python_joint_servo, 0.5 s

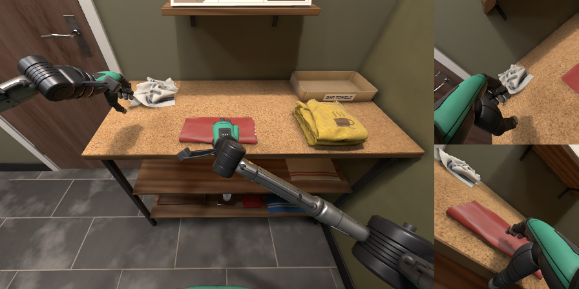R joints 44 22 -59 106 -13 -73 64, 567 -7 822, 41 0 -91, 91 2 41, 95, tips 15 -9 124, 21 98 126, 4 103 126, -12 104 122, -28 100 104. L joints 77 68 -67 107 49 -49 44, 618 278 943, 29 -3 -96, -95 9 -29, 35, tips 15 -22 125, 21 -72 125, 4 -72 125, -12 -73 122, -28 -75 109. Torso joints 210. Base. Head 0 38. Camera 157 0 1257, 68 0 -74, 0 -100 0
right.servo_j([0.771, 0.383, -1.038, 1.845, -0.223, -1.280, 1.113])
right.gripper.move(0.095)
right.move_thumb(0.015, -0.009, 0.124)
right.move_index(0.021, 0.098, 0.126)
right.move_middle(0.004, 0.103, 0.126)
right.move_ring(-0.012, 0.104, 0.122)
right.move_little(-0.028, 0.100, 0.104)
left.servo_j([1.335, 1.190, -1.175, 1.871, 0.849, -0.864, 0.760])
left.gripper.move(0.035)
left.move_thumb(0.015, -0.022, 0.125)
left.move_index(0.021, -0.072, 0.125)
left.move_middle(0.004, -0.072, 0.125)
left.move_ring(-0.012, -0.073, 0.122)
left.move_little(-0.028, -0.075, 0.109)
torso.move(0.210)
base.move(0.000, 0.000, 0.000)
head.move(0.000, 0.661)

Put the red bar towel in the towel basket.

right.servo_j([0.745, 0.384, -1.057, 1.803, -0.262, -1.233, 1.150])
right.gripper.move(0.096)
right.move_thumb(0.015, -0.010, 0.124)
right.move_index(0.021, 0.102, 0.125)
right.move_little(-0.028, 0.102, 0.104)
left.servo_j([1.331, 1.222, -1.170, 1.878, 0.884, -0.854, 0.733])
